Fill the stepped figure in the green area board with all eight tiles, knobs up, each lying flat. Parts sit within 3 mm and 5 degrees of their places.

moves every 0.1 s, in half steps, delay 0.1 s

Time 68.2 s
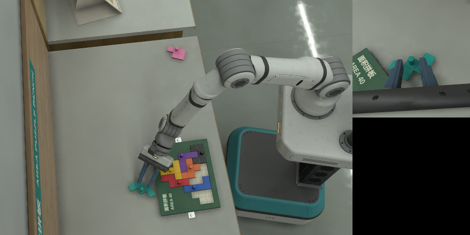C565 R489908370461558429412500548029e555792423

R491514480
R493506491500500500500
hold
hold
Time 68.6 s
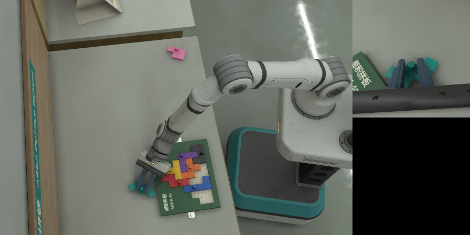C565 R487911367460558429413500549021e554796420

R502498500500500500487
hold
R500500500
R500500500
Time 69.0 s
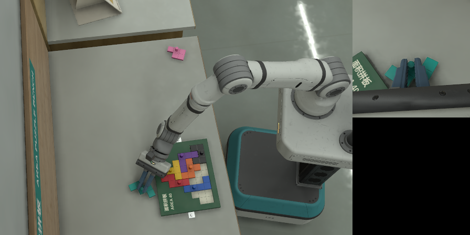C565 R487911367460558429413500549012e554796420

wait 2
R502484500500500498500
R504466501503504496500
R512452504504510488500
R521452507507518481500
